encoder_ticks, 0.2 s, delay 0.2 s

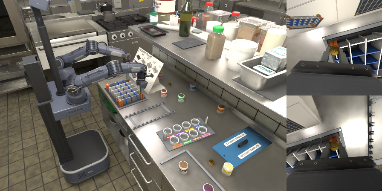R joints 26 54 37 77 -55 68 37, 567 -262 74, 0 0 -100, -20 -98 0, 29. L joints -49 77 -59 69 43 65 -21, 561 8 75, 0 0 -100, -32 -95 0, 29. Torso joints 581. Base. Camera -64 -1446 1009, 39 71 -59, 88 -48 0
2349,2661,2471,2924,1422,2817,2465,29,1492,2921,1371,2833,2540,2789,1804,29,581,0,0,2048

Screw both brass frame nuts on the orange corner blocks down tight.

2302,2637,2383,2923,1487,2777,2979,20,1527,2869,1476,2838,2425,2741,1318,20,580,0,0,2048
